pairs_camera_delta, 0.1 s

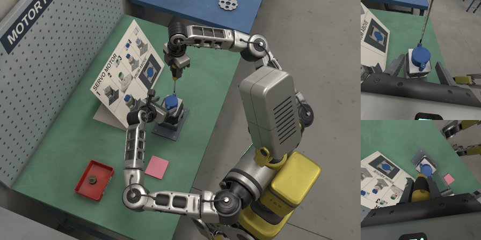R -18 -190 1376, -4 49 87, 56 73 -39, 33. L -61 -65 1461, 46 -29 84, 81 52 -27, 80. Base. Camera 1442, 4 -49 -87

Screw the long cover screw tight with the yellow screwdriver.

R: position x=-1 y=-1 z=+0 rotation rx=+1.1 ry=-14.7 rz=-26.1 grip=-10 | L: position x=+0 y=+0 z=+0 rotation rx=+0.1 ry=+0.0 rz=+0.0 | base forward=+0 left=+0 turn_left=+0.0
